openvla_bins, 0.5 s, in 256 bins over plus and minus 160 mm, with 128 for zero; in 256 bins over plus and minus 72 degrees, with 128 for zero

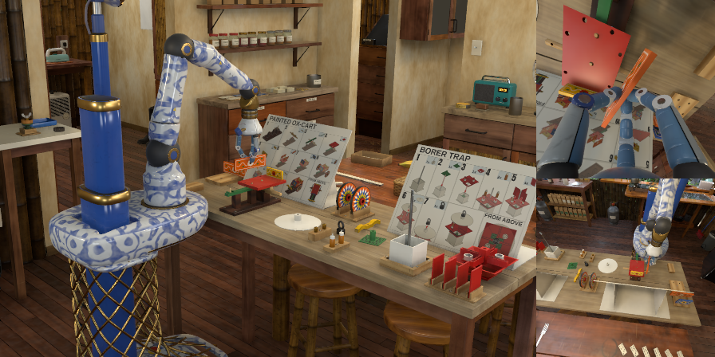R -68 -76 2365, -1 96 29, -58 -24 78, 5, tips 0 -15 147, 7 5 146, -6 5 146. Base. Camera 751, 1 -96 -28

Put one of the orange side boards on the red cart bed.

132 140 119 128 115 125 0 128 128 128 128 128 128 128 128 128 128 128 128
